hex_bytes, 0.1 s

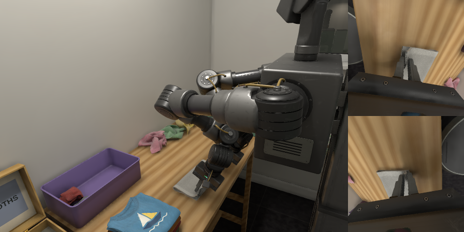R 200 637 925, -34 91 23, 75 40 -53, 11. L 79 637 759, -34 91 22, -74 -41 53, 11. Base. Camera 662, -2 37 93, 100 4 0

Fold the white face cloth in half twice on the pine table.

8028047F8800800800CD97FE7FC7F8800800800CC1800800800
